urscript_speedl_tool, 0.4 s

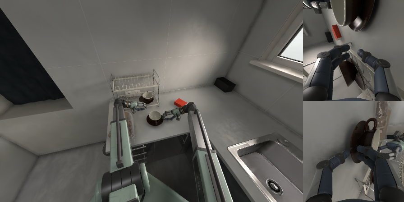R 119 706 576, -82 57 0, -57 -82 1, 18, tips 0 -19 145, 12 16 146, -12 17 147. L -66 668 666, 81 50 29, -53 84 4, 18, tips 0 18 146, 12 -17 147, -12 -17 147. Camera 745, 0 66 75, 100 0 0

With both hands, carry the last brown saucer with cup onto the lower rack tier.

speedl(in_tool([0.019, 0.008, -0.036, 0.12, -0.06, 0.15]), a=5) # right
rq_move(218) # right
set_thumb([0.000, 0.000, 0.000]) # right
set_index([0.000, 0.000, 0.000]) # right
set_middle([0.000, 0.000, 0.000]) # right
speedl(in_tool([0.052, 0.013, 0.002, -0.12, -0.14, -0.45]), a=5) # left
rq_move(219) # left
set_thumb([0.000, 0.000, 0.000]) # left
set_index([0.000, 0.000, 0.000]) # left
set_middle([0.000, 0.000, 0.000]) # left
